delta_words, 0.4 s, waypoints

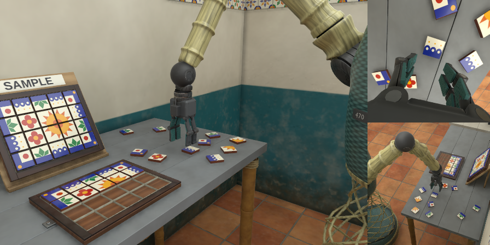R -7 345 974, -2 100 1, 75 2 -66, 64. Base. Camera 410, 0 28 96, 100 1 0

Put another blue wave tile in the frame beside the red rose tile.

R right 27 down 19 away 31 tipright 1 B500500500
